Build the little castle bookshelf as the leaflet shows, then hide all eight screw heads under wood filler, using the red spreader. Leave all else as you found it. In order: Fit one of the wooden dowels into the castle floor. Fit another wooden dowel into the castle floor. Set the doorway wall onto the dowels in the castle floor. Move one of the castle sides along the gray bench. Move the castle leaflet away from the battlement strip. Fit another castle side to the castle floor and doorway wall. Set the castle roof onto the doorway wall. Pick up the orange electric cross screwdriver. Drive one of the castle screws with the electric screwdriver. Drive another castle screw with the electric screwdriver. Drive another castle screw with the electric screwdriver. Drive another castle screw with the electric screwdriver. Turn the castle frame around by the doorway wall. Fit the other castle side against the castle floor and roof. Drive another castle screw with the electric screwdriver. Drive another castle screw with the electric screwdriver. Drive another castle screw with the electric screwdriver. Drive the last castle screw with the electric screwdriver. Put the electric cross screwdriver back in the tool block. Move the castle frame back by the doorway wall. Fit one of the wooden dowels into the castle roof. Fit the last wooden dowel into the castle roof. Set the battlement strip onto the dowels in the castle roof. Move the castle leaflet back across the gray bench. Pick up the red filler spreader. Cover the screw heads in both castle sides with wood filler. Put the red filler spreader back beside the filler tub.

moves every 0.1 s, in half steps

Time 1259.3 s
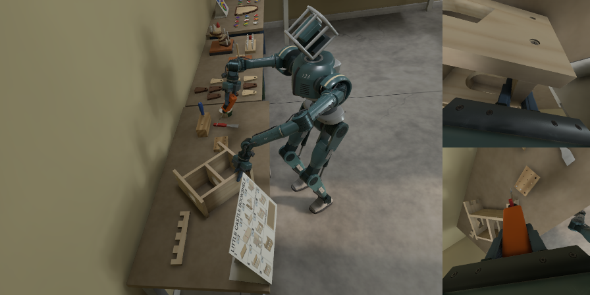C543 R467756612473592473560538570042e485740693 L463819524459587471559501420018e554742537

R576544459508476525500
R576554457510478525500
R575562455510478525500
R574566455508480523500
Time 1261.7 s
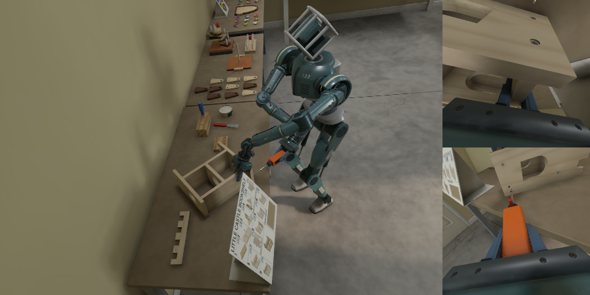C543 R523836569427545449442499582042e515777643 L463819524459586471559501420018e554742537

R500504500501494506500
R500500500
hold
hold
R498498498
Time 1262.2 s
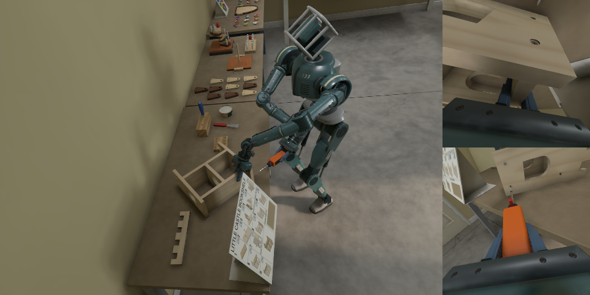C543 R523836569427544448441498581042e515778644 L463819524459586471559501420018e554742537

R495498497e499512508
R491498495e500516510
R489500494e500514510
R491498493e499512508
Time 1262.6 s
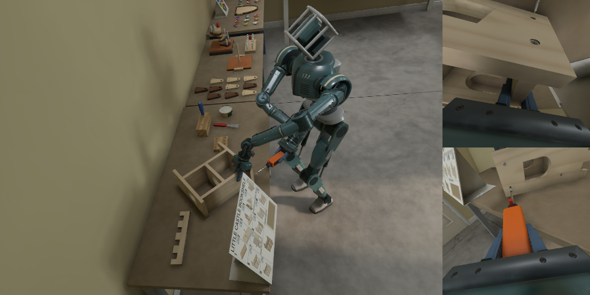C543 R521836568427544448441498581042e515780646 L463819524459586471559501420018e554742537

R493498497e499512508
R498500498
hold
hold
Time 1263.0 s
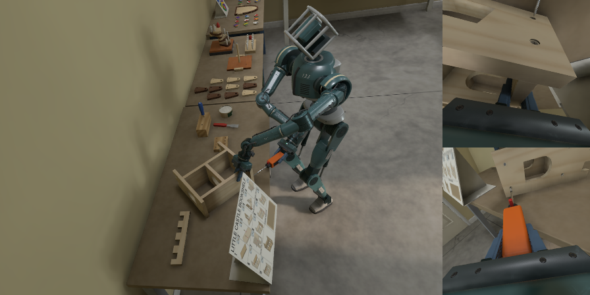C543 R520837567427544448441498581042e515782647 L463819524459586471559501420018e554742537

hold
R498498500
R496498499e499510508
R491498495e500516510
R491498495e502514510
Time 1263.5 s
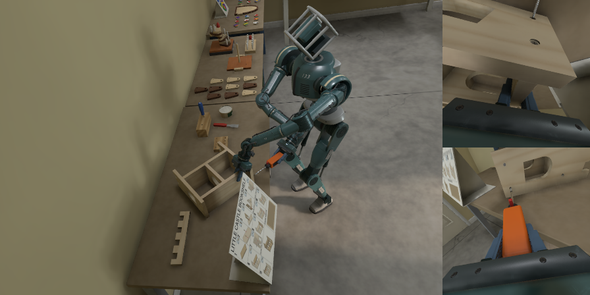C543 R519837567427544448441498581042e515784648 L463819524459586471559501420018e554742537

R493498495e501512508
R495498497e501512508
hold
hold
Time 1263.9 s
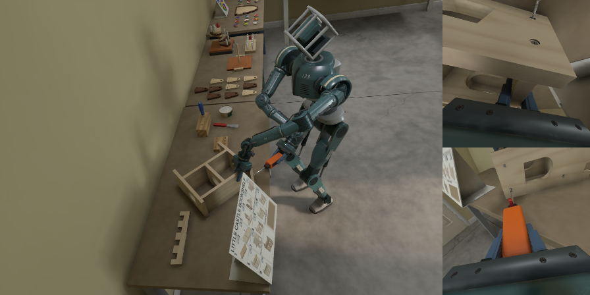C543 R518836566427544448441498581042e515786650 L463819524459586471559501420018e554742537

hold
hold
R496498499
R491498495
R486498490
